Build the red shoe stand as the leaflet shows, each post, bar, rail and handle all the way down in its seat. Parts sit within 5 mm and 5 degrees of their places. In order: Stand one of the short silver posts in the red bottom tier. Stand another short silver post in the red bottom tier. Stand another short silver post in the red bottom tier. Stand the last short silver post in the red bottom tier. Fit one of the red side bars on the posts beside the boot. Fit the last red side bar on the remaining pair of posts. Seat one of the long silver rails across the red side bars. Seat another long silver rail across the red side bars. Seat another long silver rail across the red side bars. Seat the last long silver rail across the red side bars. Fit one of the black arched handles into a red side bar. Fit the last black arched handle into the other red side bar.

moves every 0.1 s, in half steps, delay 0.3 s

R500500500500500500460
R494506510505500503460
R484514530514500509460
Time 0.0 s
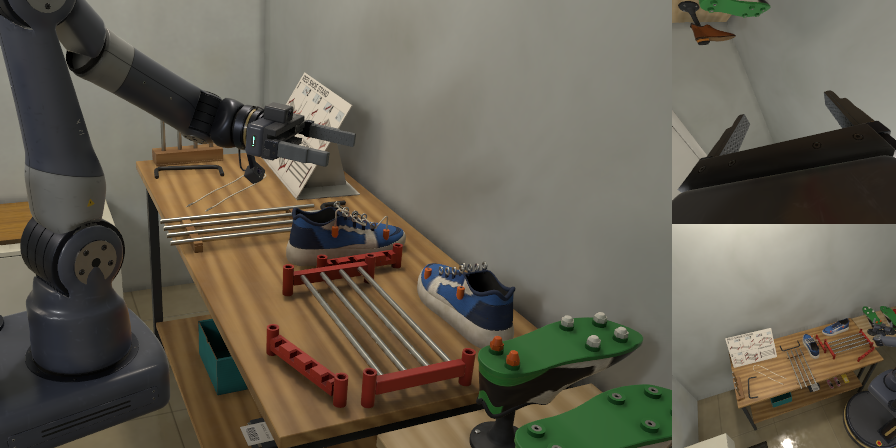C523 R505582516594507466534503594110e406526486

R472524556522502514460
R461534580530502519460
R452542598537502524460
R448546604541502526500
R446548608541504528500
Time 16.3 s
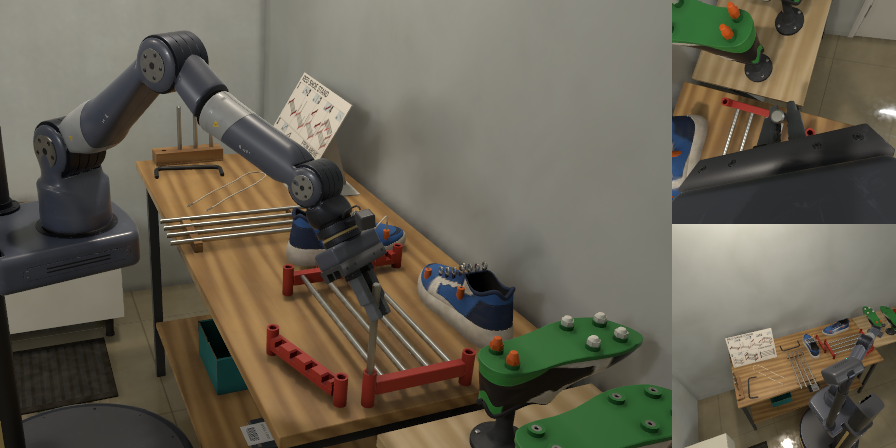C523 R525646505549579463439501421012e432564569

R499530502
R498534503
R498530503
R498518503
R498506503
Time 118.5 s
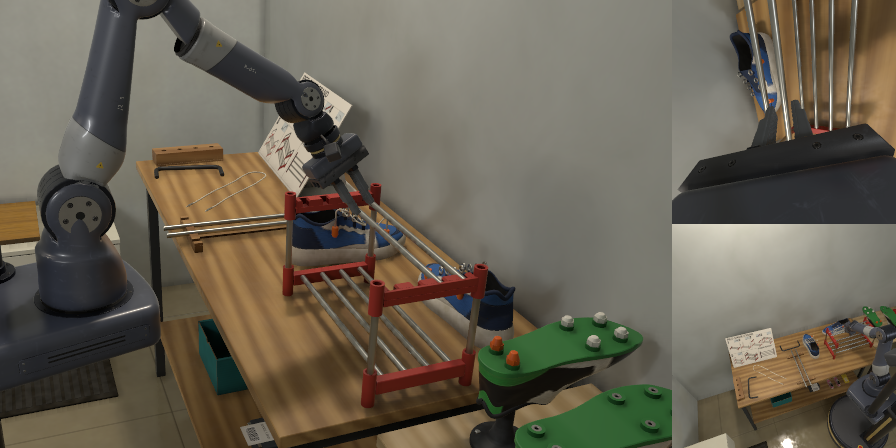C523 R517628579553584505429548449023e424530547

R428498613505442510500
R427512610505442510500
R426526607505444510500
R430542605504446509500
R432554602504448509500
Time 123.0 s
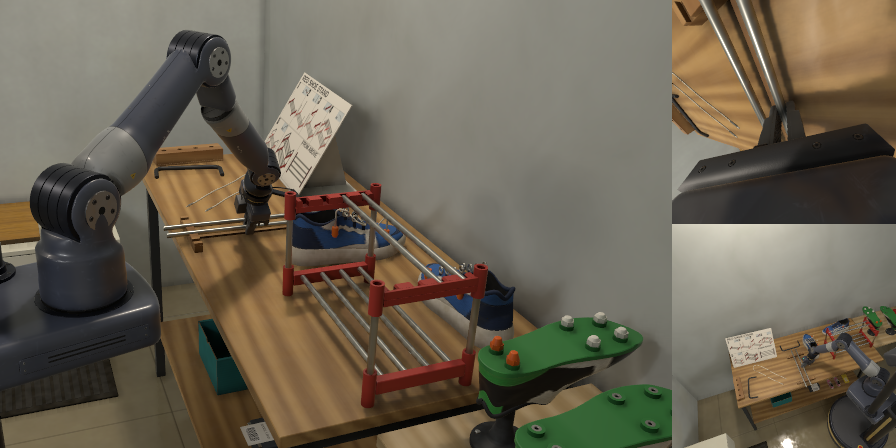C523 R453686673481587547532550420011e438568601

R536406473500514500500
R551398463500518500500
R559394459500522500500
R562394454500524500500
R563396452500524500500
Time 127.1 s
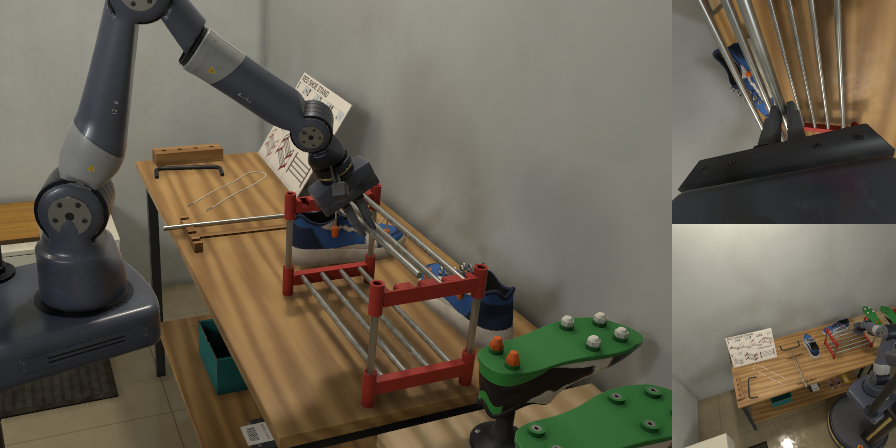C523 R520635561546586520420550467011e428531539

R498502499500500500500
hold
hold
R500508500
R500516500
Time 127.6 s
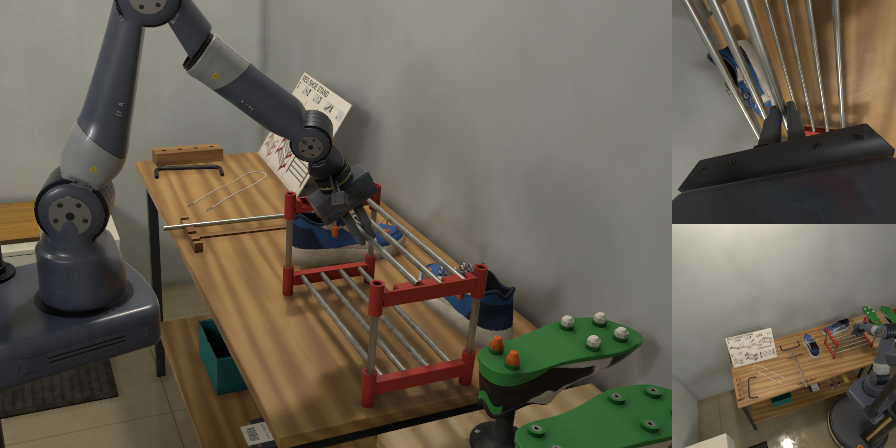C523 R521638561546587519420550467011e431532540

R498512499
hold
R498502499
hold
R500502500500500500510
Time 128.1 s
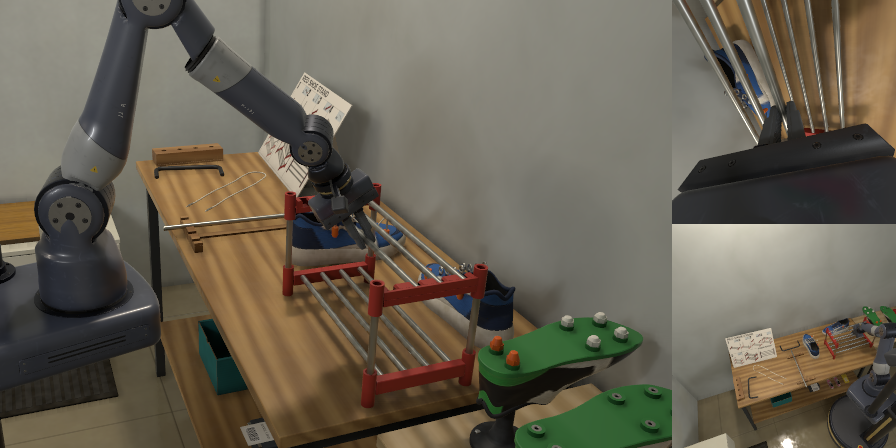C523 R521640561546586519420550467011e432532540

R498502499500500500509
R498500499
hold
hold
R500498500
hold
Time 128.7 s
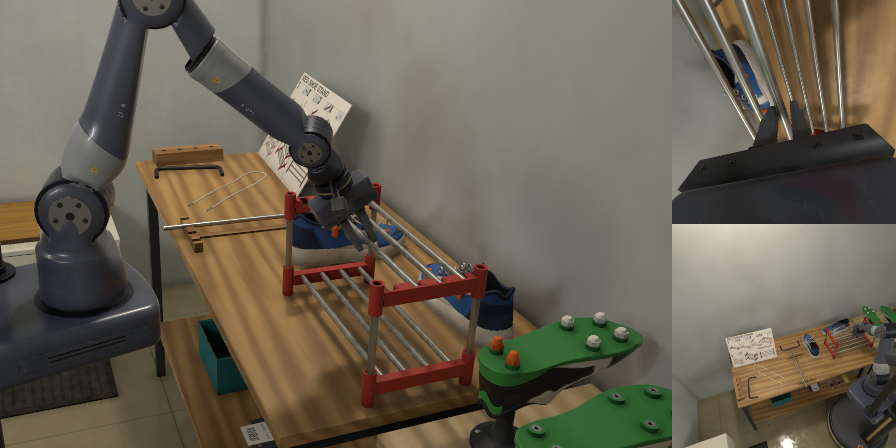C523 R521641561546586519420550467020e432532540

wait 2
R489478495
R475458499500498500503
R464452532497488498500
R462460573492474497500
R466472604490466496500
R468484619489464495500
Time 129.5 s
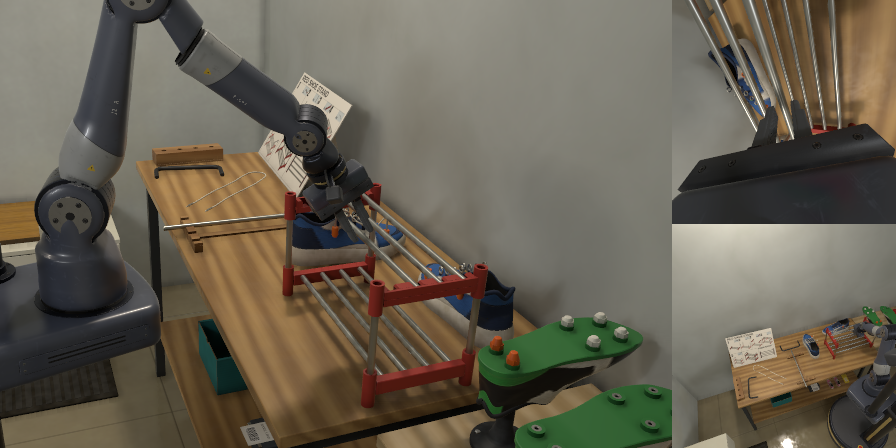C523 R517635562546586520421550466023e427530539

R470490625489462495500
R467490625490460496500
R464494626490460496500
R461500624489460495500
R455508623489460495500
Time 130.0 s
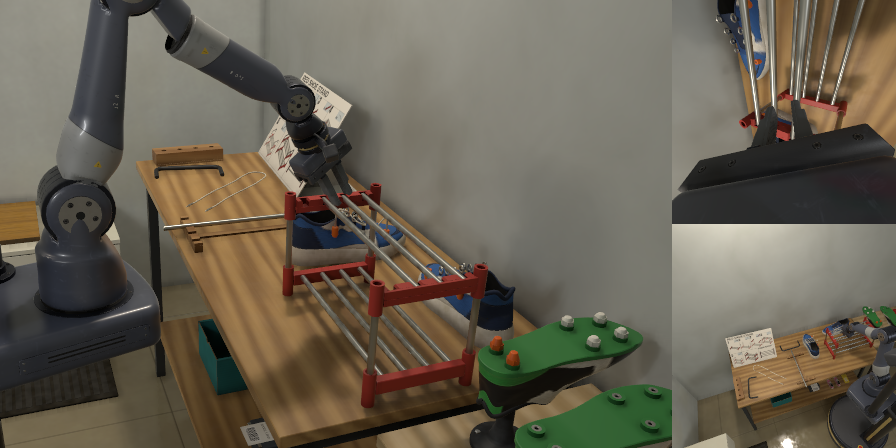C523 R508629592543587525439548437023e421529545

R450514619490460496500
R444522613490460496500
R439530610489460495500
R435538605489462495500
R432542599490462496500
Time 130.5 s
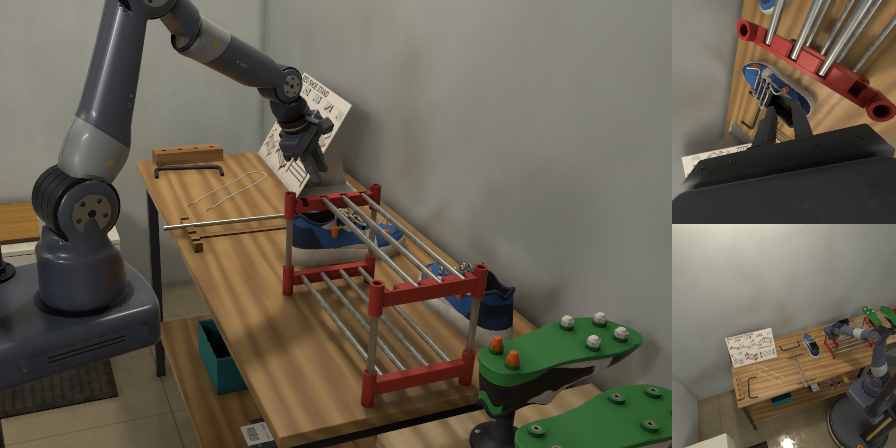C523 R496631625536588530468542415023e423532557

R429548592492464497500
R426552589490466496500
R425554587490464496500
R426554586490464496500
R431552582492466497500
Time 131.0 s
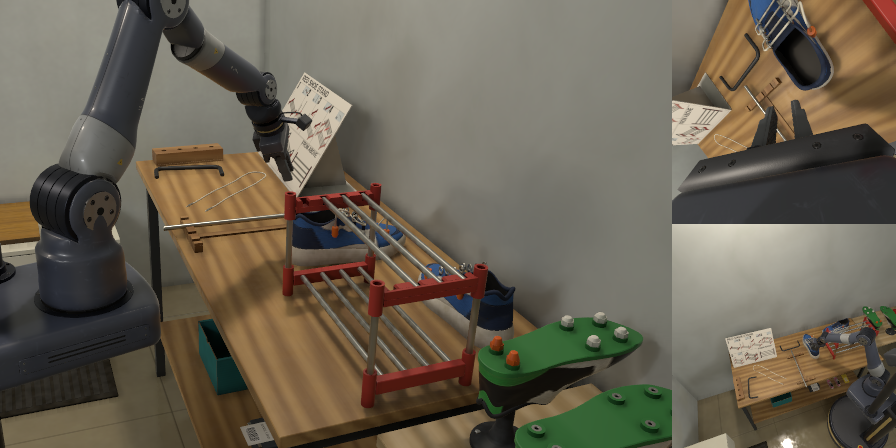C523 R477642653528590532502533406023e424538574

R436546573492470497500
R452534555494478499500
R465524537497484498500
R484510518500492500500
hold
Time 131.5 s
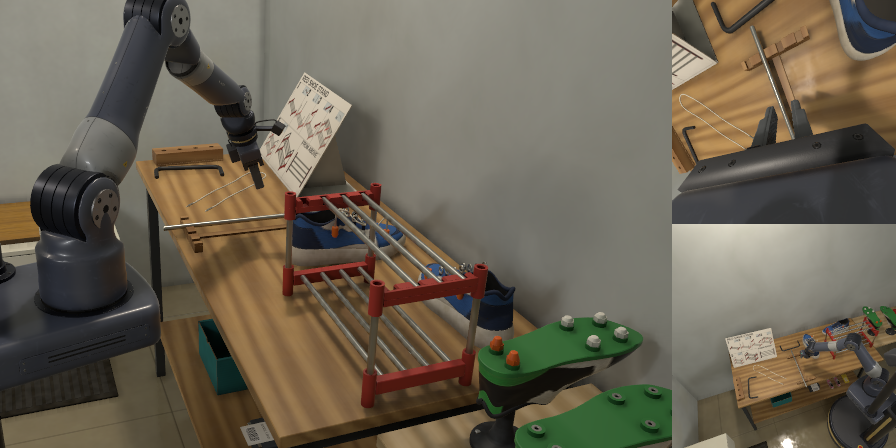C523 R458657675522593531531523408023e421549592

hold
hold
R499498497
hold
R500498496
R500496496
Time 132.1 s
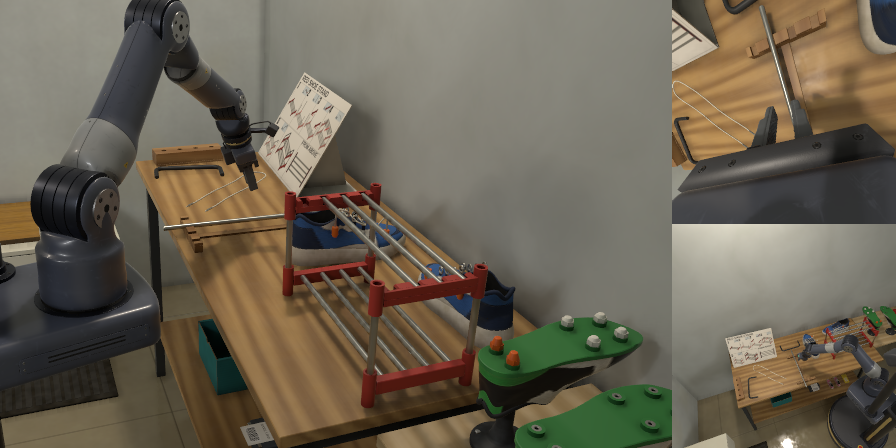C523 R455659679520593531536523410023e420553596

R500496496
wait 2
R504520505
R509544512
R514566518
R517574522
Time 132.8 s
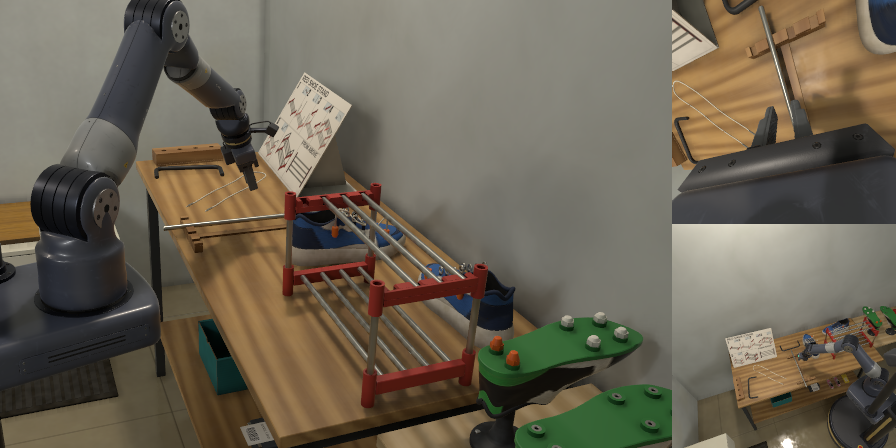C523 R455659678520593531536523410023e420553596

R516578524
R515574521501498498500
R513560517
R509542512
R504520505
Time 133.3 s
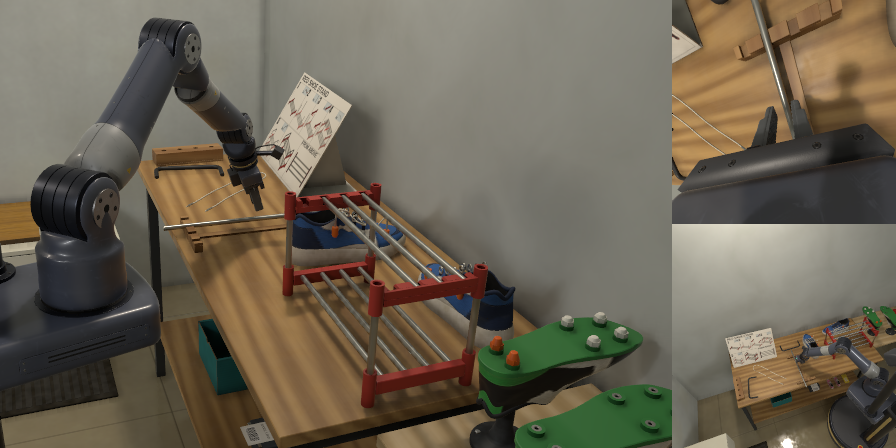C523 R458676684520593531536522409023e425565606

hold
hold
R499498497502500501477
hold
hold
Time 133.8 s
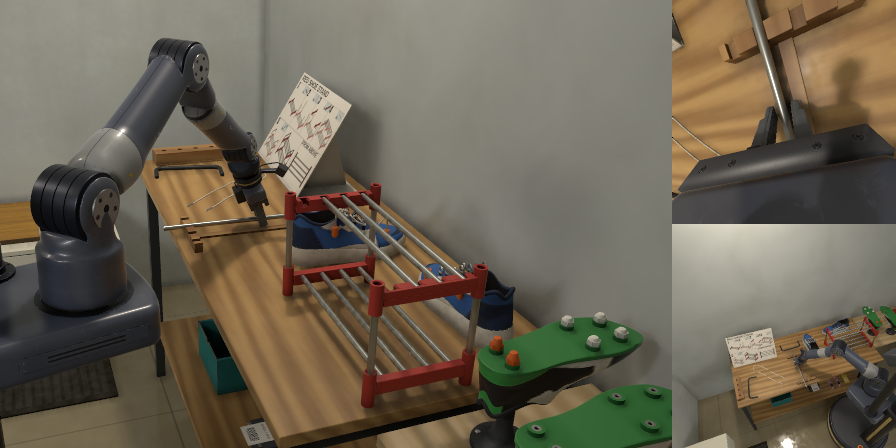C523 R460686687521593532537523410023e427574610

hold
hold
hold
R498474499
R502448497500502500500
R512420484504506498500
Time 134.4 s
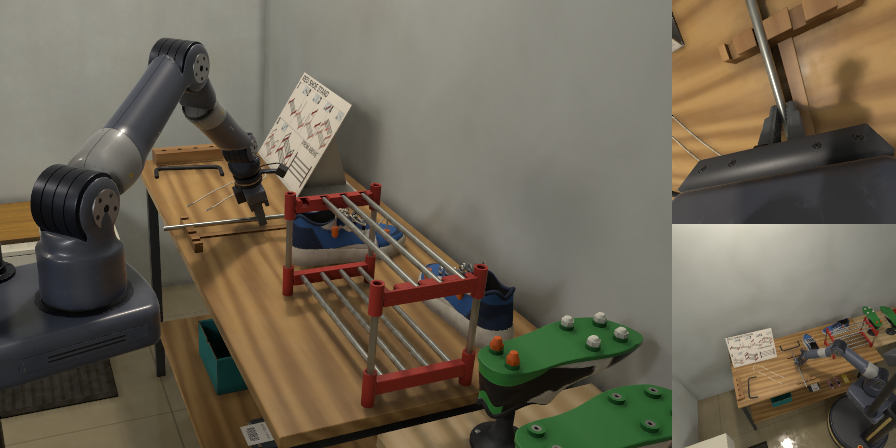C523 R460686687520592532537523410011e427574610

R523404470508510498500
R532394456511514497500
R538390450512518496500
R540388447513520494500
R542388444513520494500
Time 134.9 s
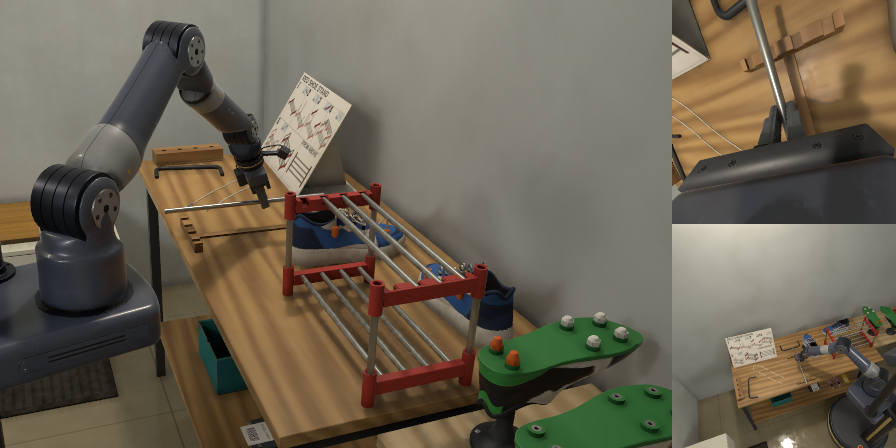C523 R463671684523591534533526409011e426563603

R544394440515520495500
R547398435515522495500
R551402428515526495500
R552408424516526493500
R555414419516528493500
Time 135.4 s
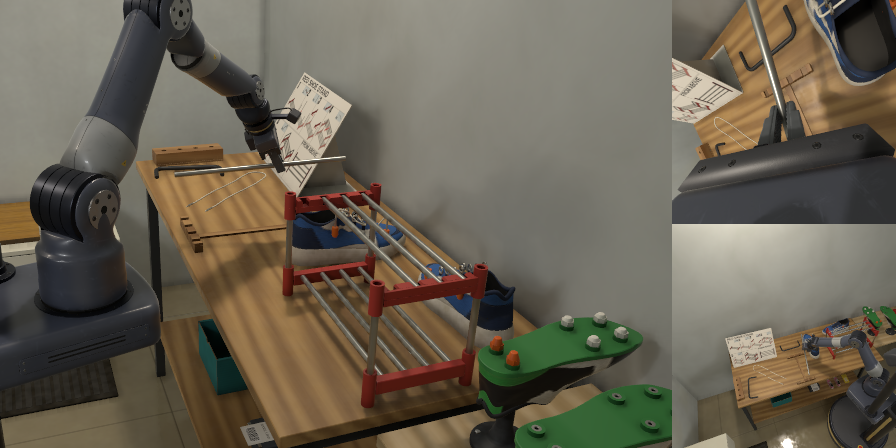C523 R474642670533585541518536409011e423544584

R556420413515528495500
R557428404515530495500
R559436398515532495500
R556448394513532494500
R557458389512534496500
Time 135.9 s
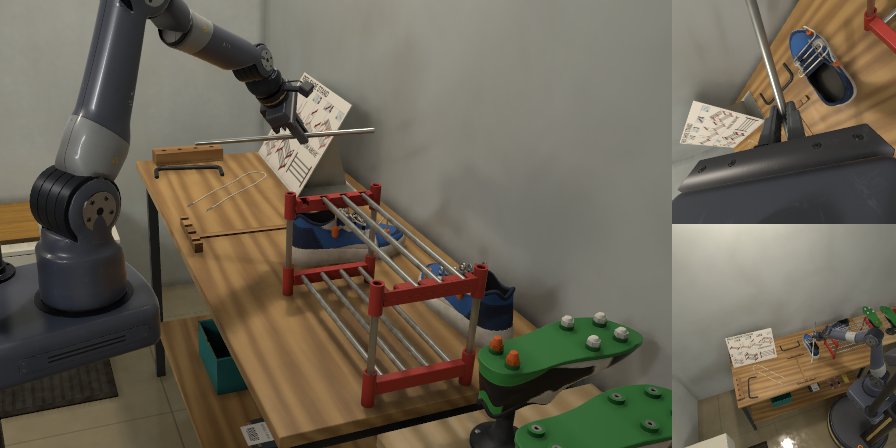C523 R489618649547577543498549413011e418532563

R553470384511536497500
R550480378508536498500
R545492375507536500500
R541504373506536501500
R534518373505536503500
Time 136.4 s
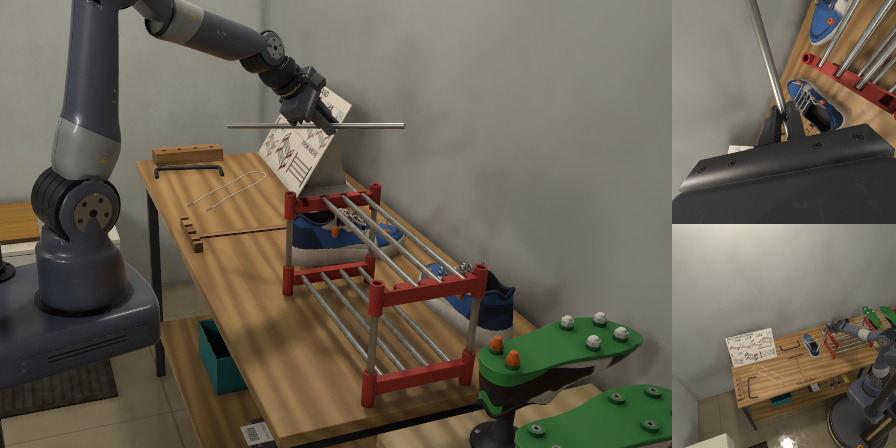C523 R504604620562570535475560424011e411527548

R527532376503536507500
R519546378501536510500
R510558381500534512500
R502568386500532514500
R497574390499530516500
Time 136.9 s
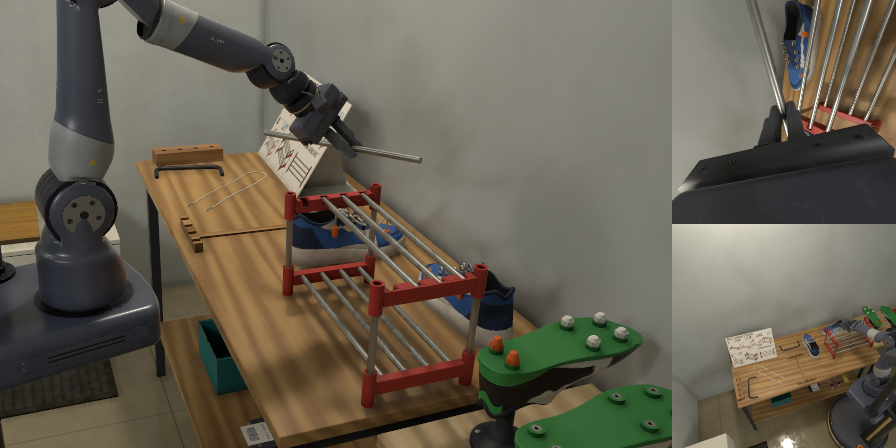C523 R515607586569570517451563441011e408526541

R495574398498528515500
R495566410499526513500
R494552430500520512500
R496534453497514508500
R499518476498508503500
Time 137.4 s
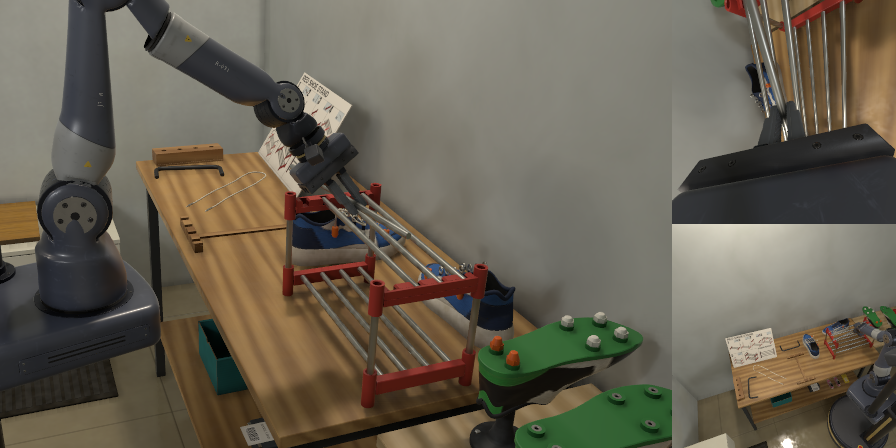C523 R516625556562578498428556458011e415527540

hold
hold
hold
hold
hold
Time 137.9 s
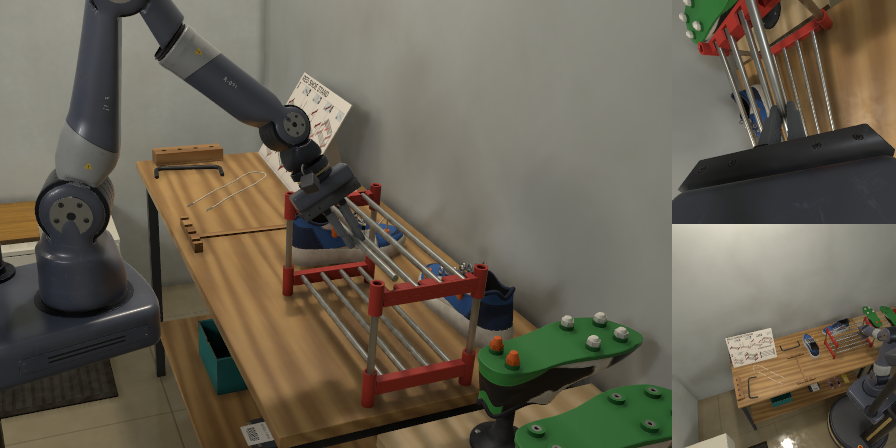C523 R515633545557582490421551467011e420528539

R499500502
hold
hold
R500498500
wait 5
R499512502502500501500
R498524503
R498524503
R497520501
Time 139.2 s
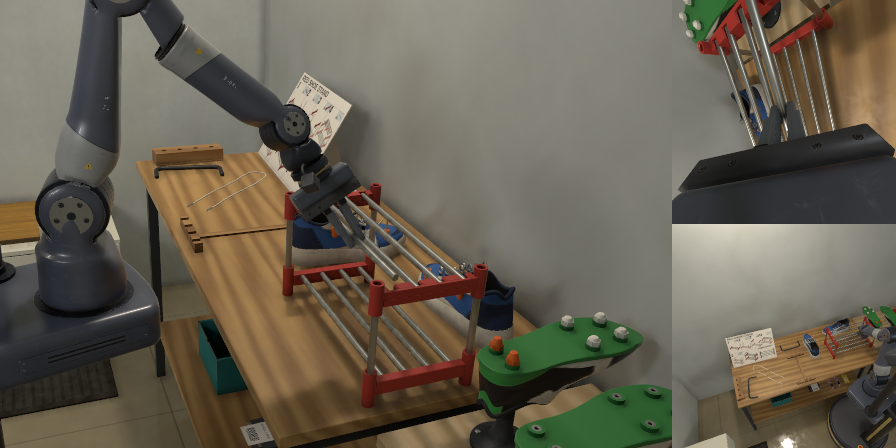C523 R515633546557582490421551467011e420528539

hold
R500502500
hold
hold
R500508500
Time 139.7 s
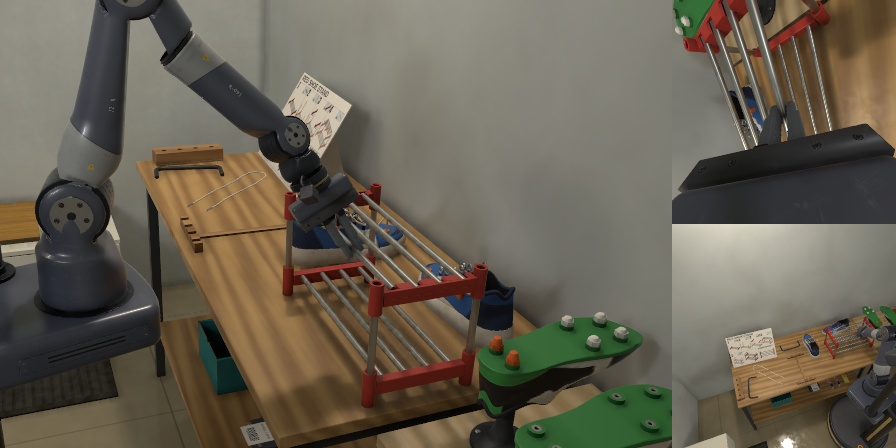C523 R515638546556582491420551467011e424529540

R500516500
R498514499
hold
R498504499499500502500
hold
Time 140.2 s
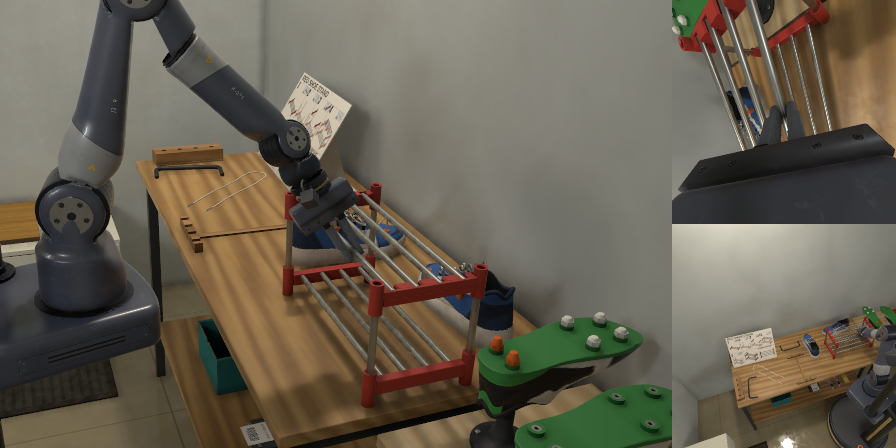C523 R515640546557582491421551467011e426530540

hold
R499502497499500502510
R499500497499500502509
hold
hold
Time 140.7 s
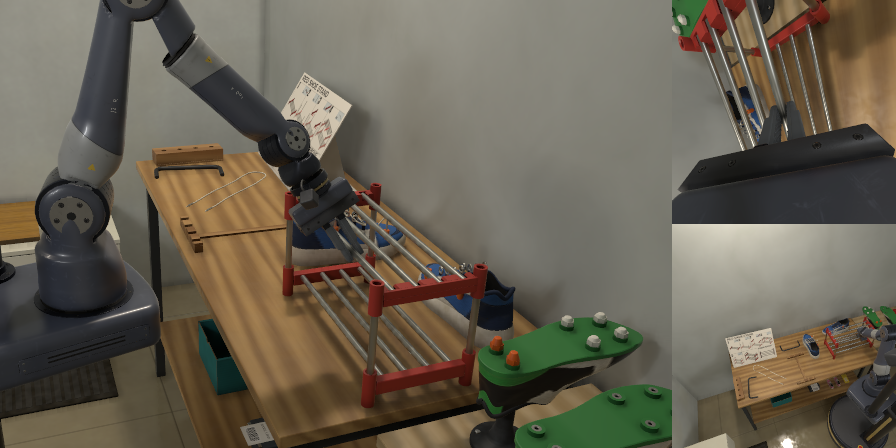C523 R515640546556582491420551467011e426530540

hold
hold
R486480503
R476456509498496499516
R478432529491480495500
R488420549483464494500
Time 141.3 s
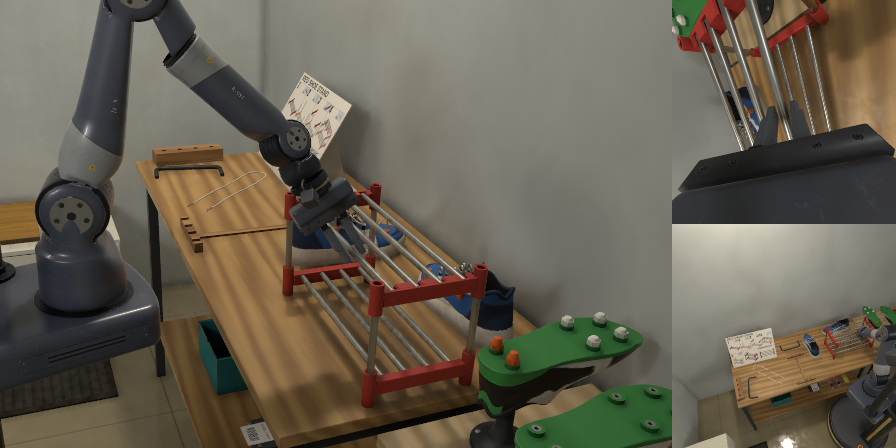C523 R515640546556583490420550467020e426530540

R496424568475448494500
R500442575470440495500
R498456579467436496500
R494466578466436498500
R488472577466436498500
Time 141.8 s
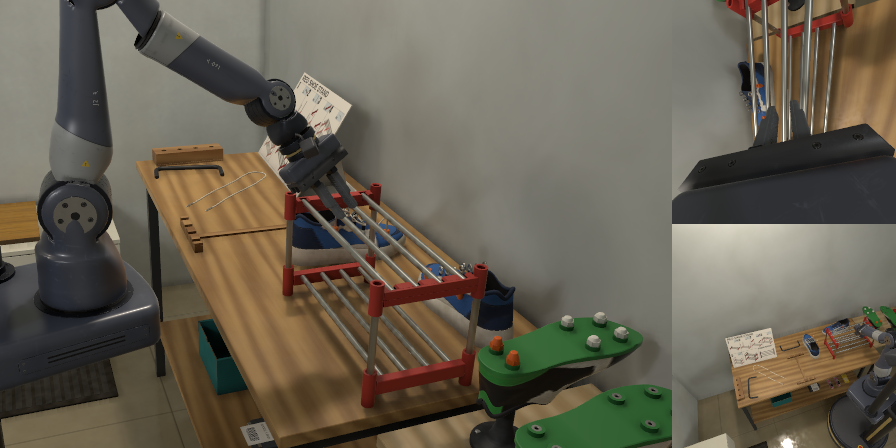C523 R511622558562579497437546437024e410526539

R484478575465436500500
R481484576465436500500
R480490574465436500500
R477494571466438498500
R476496570466436498500
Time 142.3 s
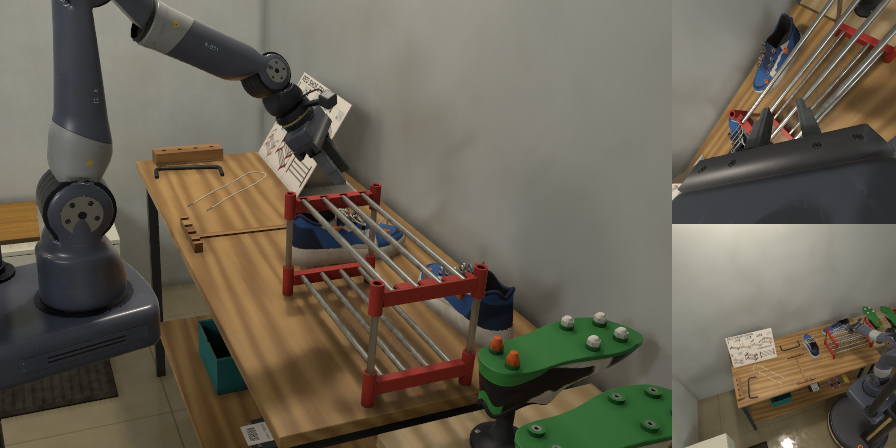C523 R508614580562578508488520403036e407526540

R473500570465436500500
R471506566465436500500
R470510564466436498500
R468512563468436499500
R466516559468436499500
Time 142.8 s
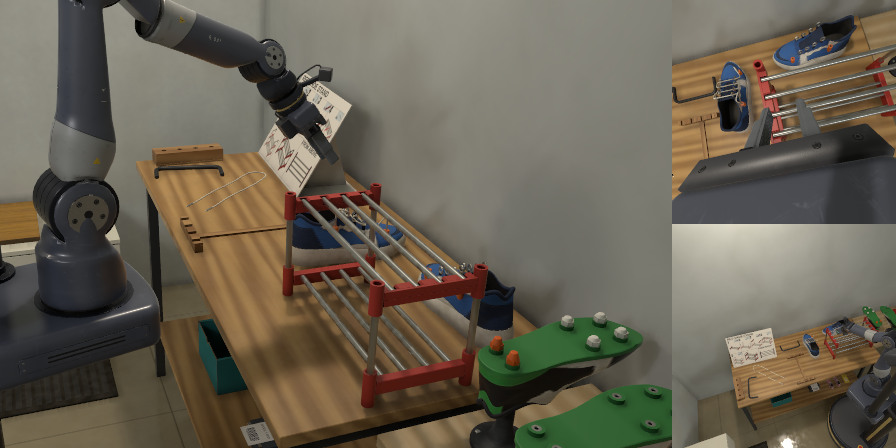C523 R501613599556581517545488412036e408526543

R465520556468436499500
R464524555468434499500
R463526552469434500500
R461528549471434501500
R461532549471434501500
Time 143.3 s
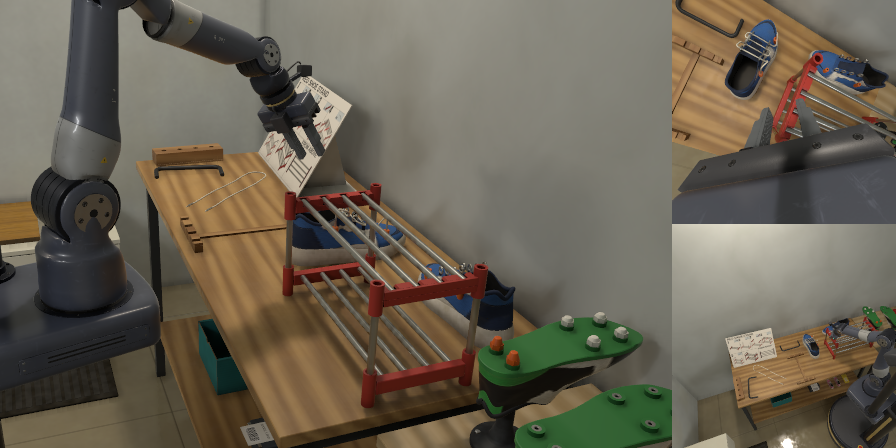C523 R492617616545587521585465461036e412527549

R460534546472434499500
R461536544474432500500
R459540540475432503500
R459544540475432503500
R458544537477432502500
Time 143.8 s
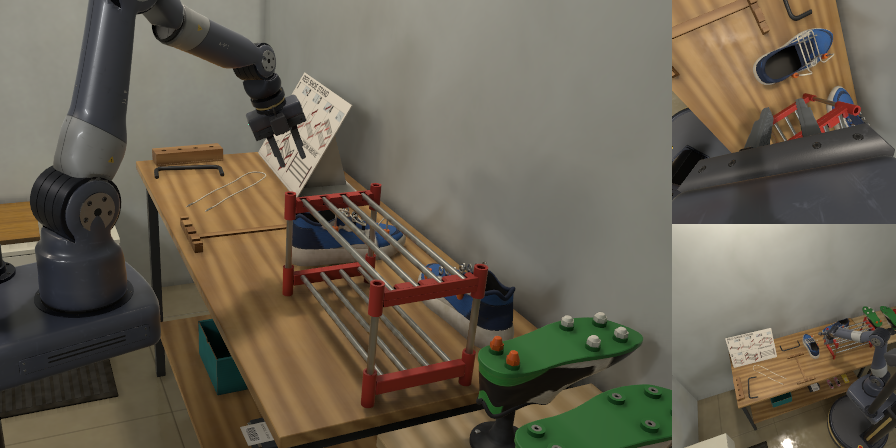C523 R481626630533592521589463527036e416530558

R458546537479432503500
R458548533480432506500
R458552533480430506500
R457556532481430507500
R458558530483432508500
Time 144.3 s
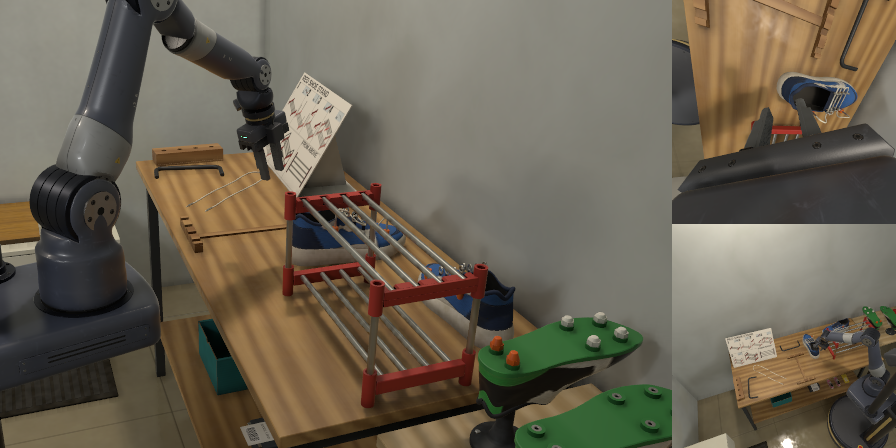C523 R469639641518597515553477582036e420535570

R459562524485436509500
R463562517486442510500
R469552512489454510500
R480538506493468507500
R488518500
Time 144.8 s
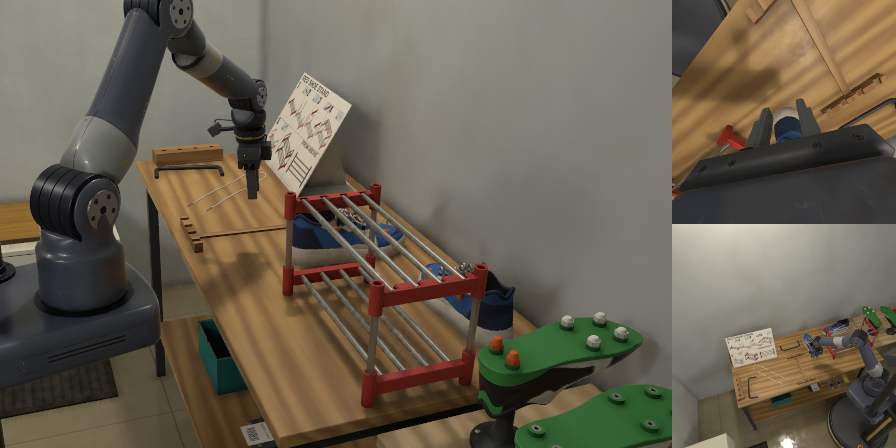C523 R458655649504600505495495600036e424544584

R497504498499496502500
hold
hold
hold
hold
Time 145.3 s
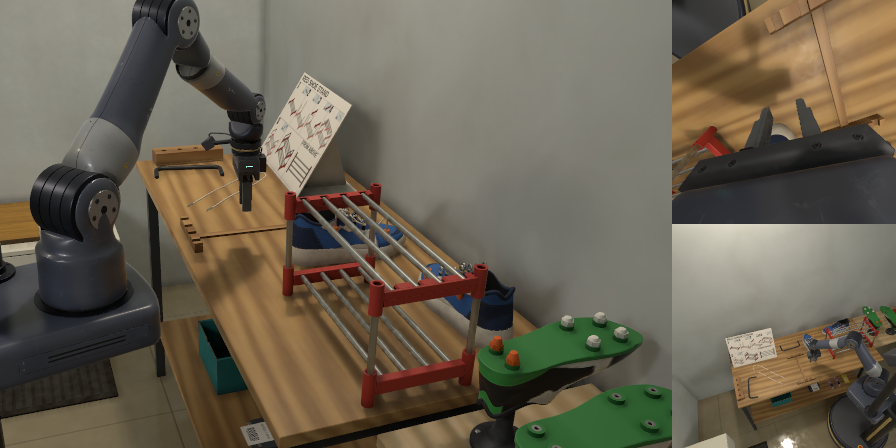C523 R454662650499600500475499597036e426550591

hold
R500498496
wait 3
B500501500
B502506500
B503514500
B505522500
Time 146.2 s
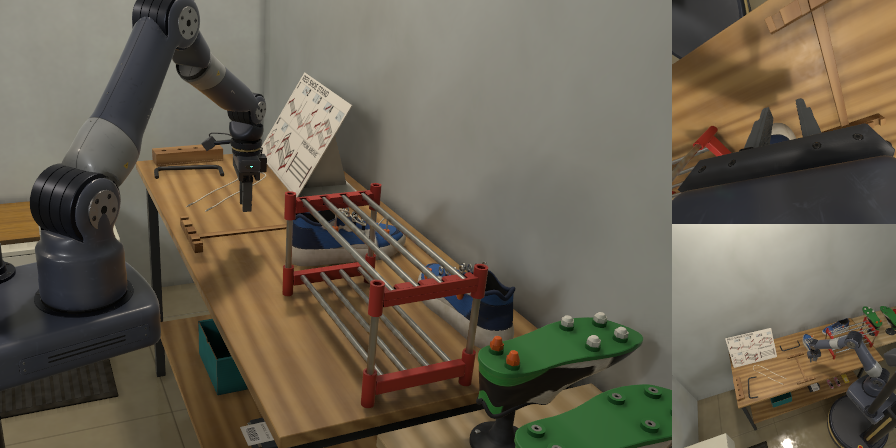C523 R454662650499600500475499597036e426550590

B507529500
B509535500
B510541500
B511547500
B512553500
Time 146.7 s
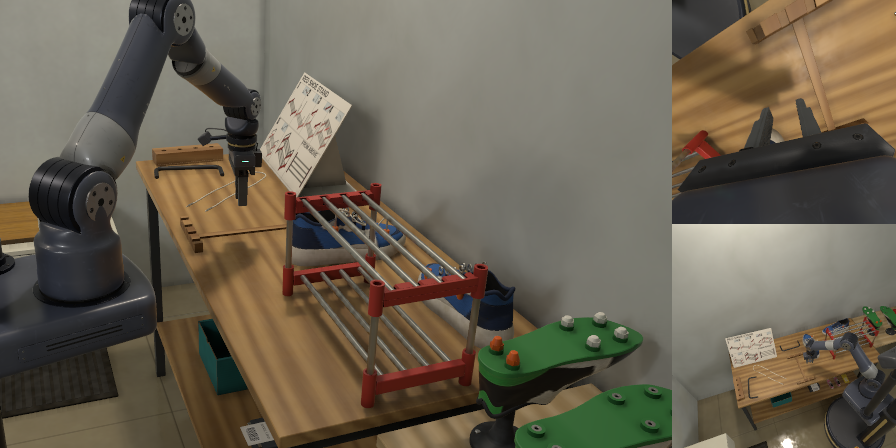C523 R450662660499600501475499597036e422550599

B513557500
B514560500
B516564500
B516567500
B516568500
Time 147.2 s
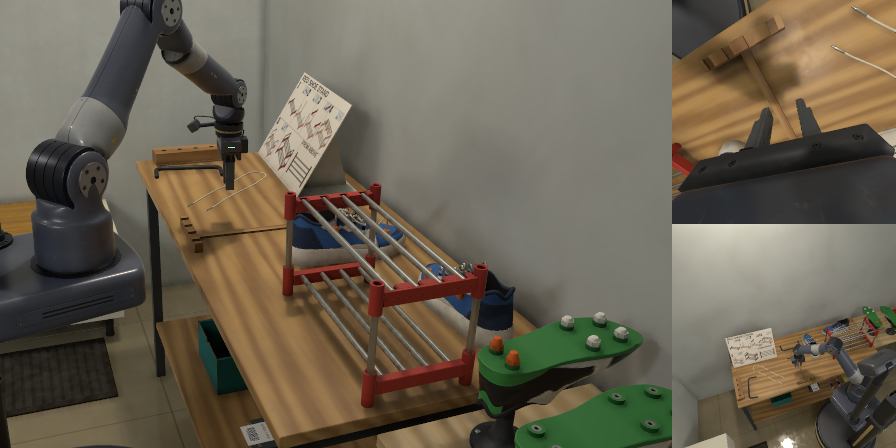C523 R439662686499600501475499597036e412550624

B516570500
B517570500
B517569500
B516568500
B515566500
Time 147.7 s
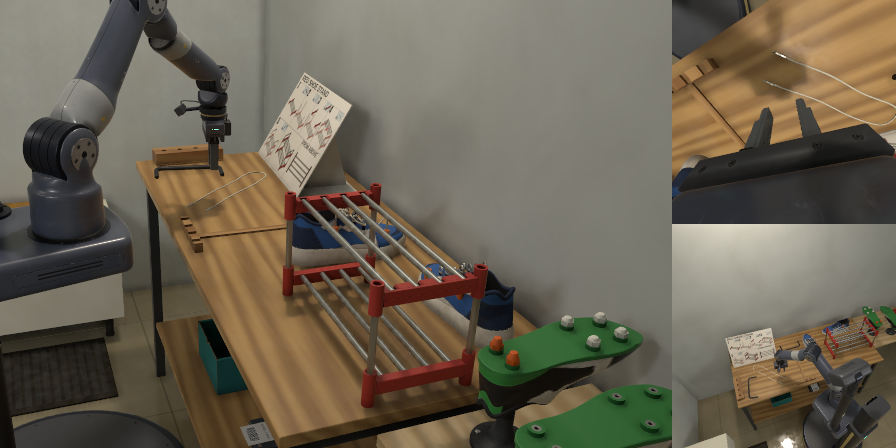C523 R424662721499600501475499597036e397550658

B515563500
B515560500
B514556500
B512552500
B511546500
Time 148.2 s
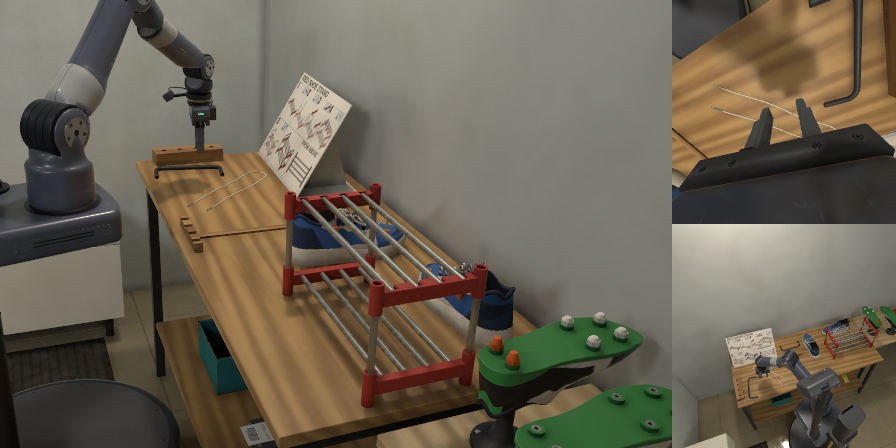C523 R410662755499600500475499597036e382550693

B509540500
B508534500
B506527500
B505520500
B503512500
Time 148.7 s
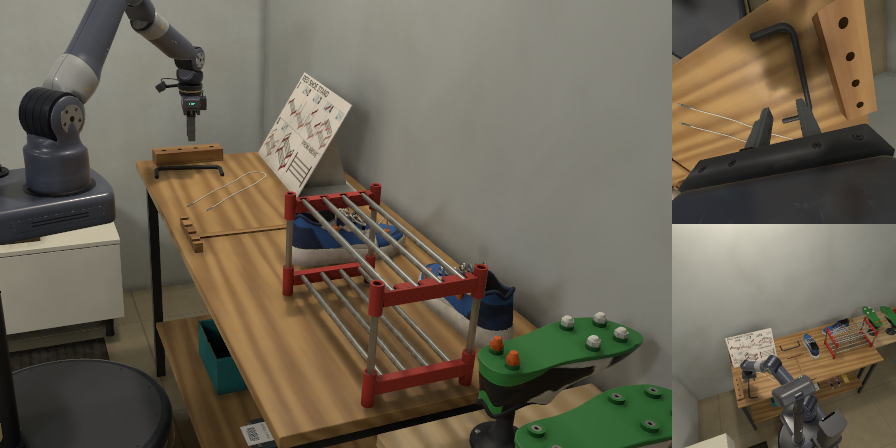C523 R399662780499600500475499597036e372550718

hold
hold
hold
hold
hold
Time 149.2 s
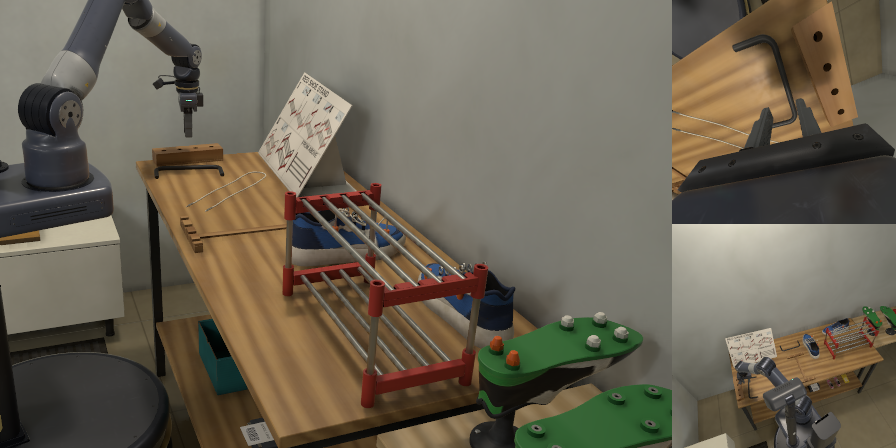C523 R396662787499600500475499597036e368550727

R496520502
R493544507
R493566507
R495576504501498498500
R498580499
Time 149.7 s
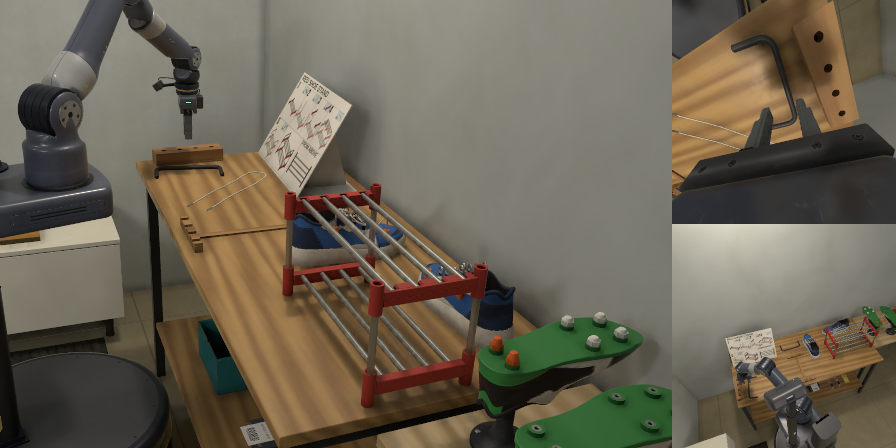C523 R396665787499600500475499597036e368550728

R499574497
R499560497
R499544497
R499522497
R501506498
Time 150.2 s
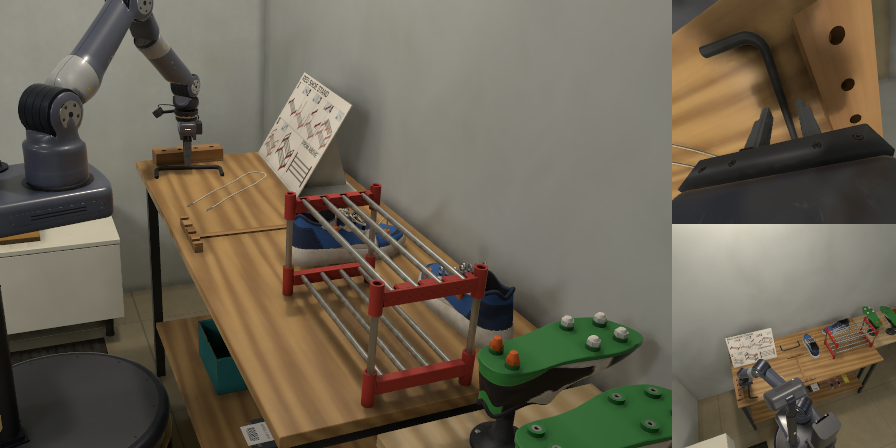C523 R395685788500600500475500597036e372561737

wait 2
R501498498
R501496498500502500464
hold
R499496497500500500500
R499498497
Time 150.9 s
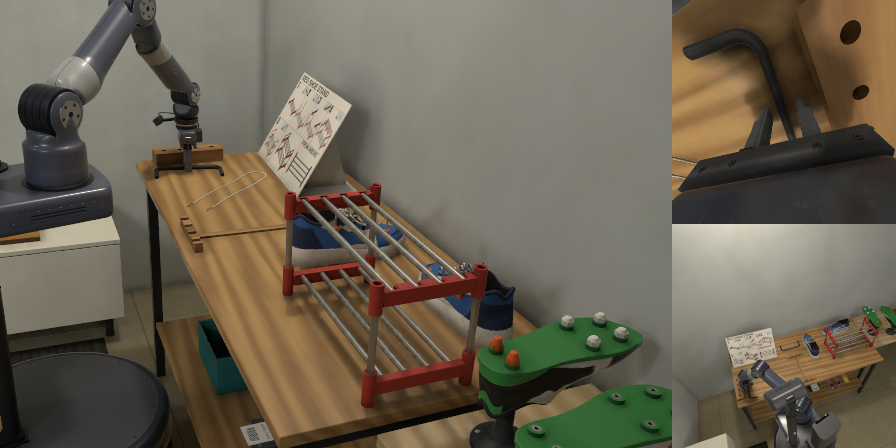C523 R395690788500600501475499597036e373565739

hold
hold
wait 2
R499474497
R501448494501502498500
R511424479499508494500
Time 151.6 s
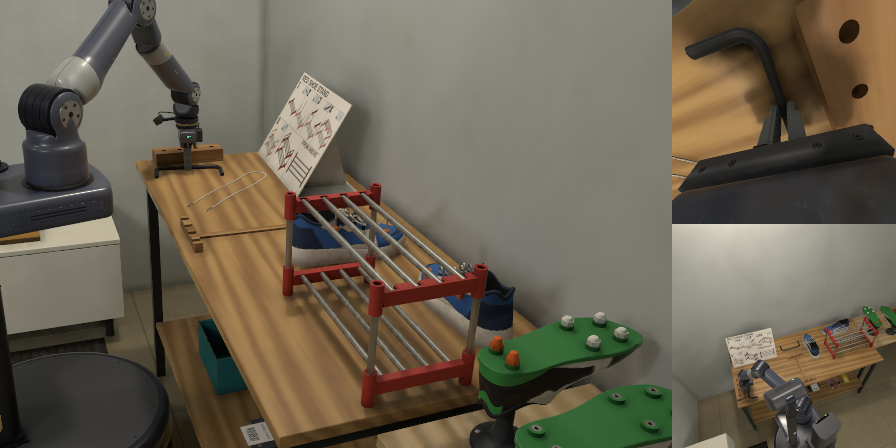C523 R395689788500600500475499597012e373565739

R524412458499516490500
R537404436498524485500
R547406423497532482500
R557414415497536479500
R564420408498540477500
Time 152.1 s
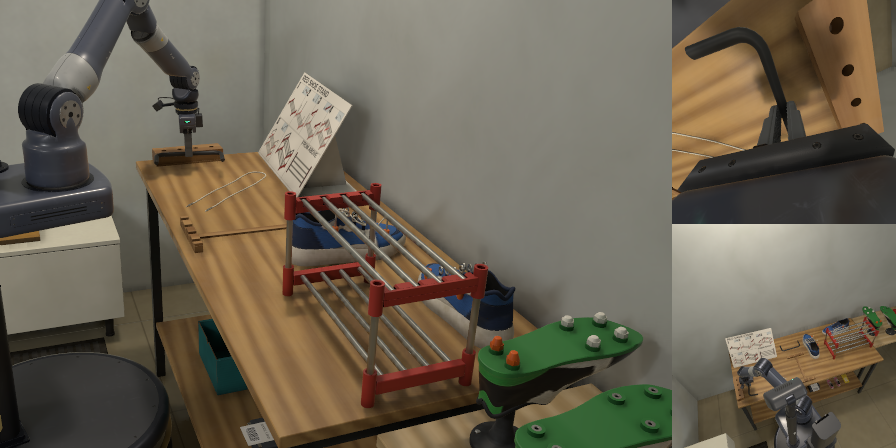C523 R398675784504600500481500598012e370554731

R568426406499542476500
R570430402499544476500
R573434402500546474500
R574434400501548472500
R572438399501548472500
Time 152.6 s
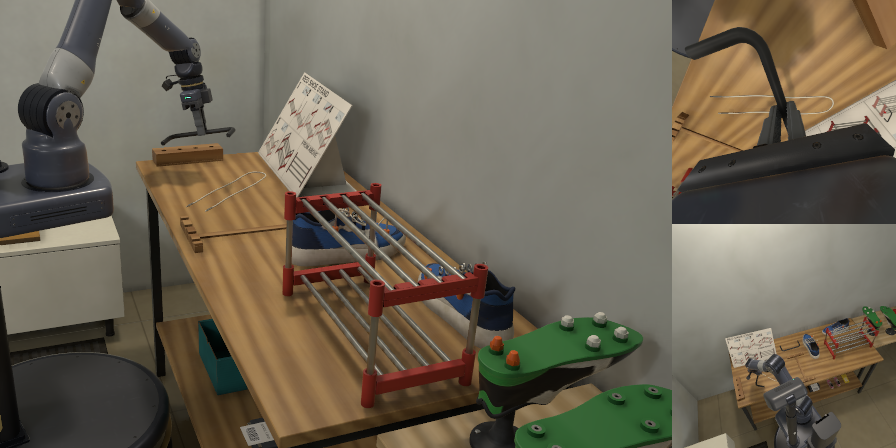C523 R413652762522597495516502599012e366539711

R570440395499546471500
R571442393500548469500
R567444391503548469500
R567446388501548468500
R564448385501550468500
